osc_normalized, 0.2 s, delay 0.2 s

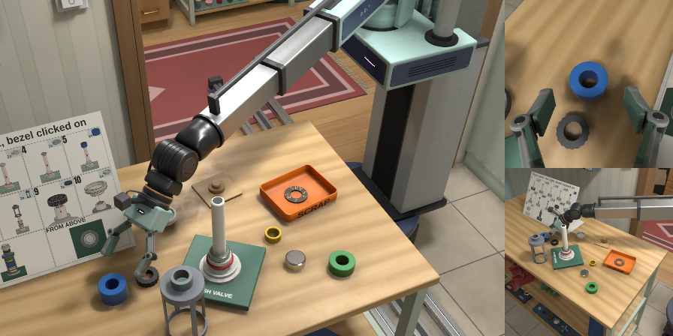R 932 487 66, 65 36 -67, 49 -87 1, 78. Camera 1029 1316 1021, -31 -68 -66, -91 41 1

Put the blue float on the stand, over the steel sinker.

[0.061, 0.034, -0.100, 0.000, 0.000, 0.000, -0.63]
